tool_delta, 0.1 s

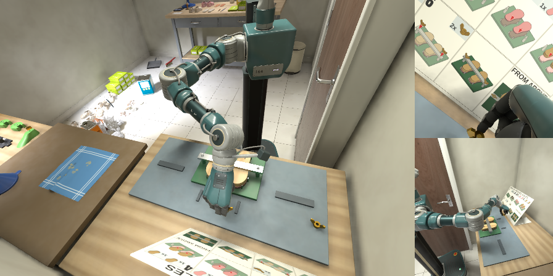R -11 561 266, 0 100 0, -32 0 -95, 6, tips 15 32 124, 16 61 126, 6 44 69, -10 40 61, -21 39 55. Base. Camera 647, -8 70 71, 99 12 0

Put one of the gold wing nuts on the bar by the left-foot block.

R515459467501500484494t501505499i501495499m500500498r500501499l500501500 B500500500
